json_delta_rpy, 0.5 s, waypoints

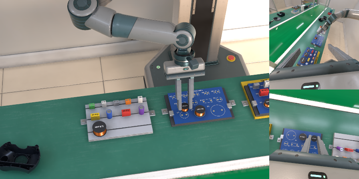R 603 -247 71, 37 0 -93, 0 -100 0, 26. L 547 191 312, 19 -79 -58, -86 -42 29, 128. Base. Camera 1511 -536 1306, -63 8 -77, 15 99 -2

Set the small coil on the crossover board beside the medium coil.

{"right": {"position": {"x": -0.5, "y": 2.7, "z": -22.7}, "rotation": {"roll": 0.4, "pitch": 0.2, "yaw": 0.1}, "grip": 0.01}, "left": {"position": {"x": -0.1, "y": -1.1, "z": 0.4}}, "base": {"forward": 0.1, "left": 0.2, "turn_left": 0.0}}
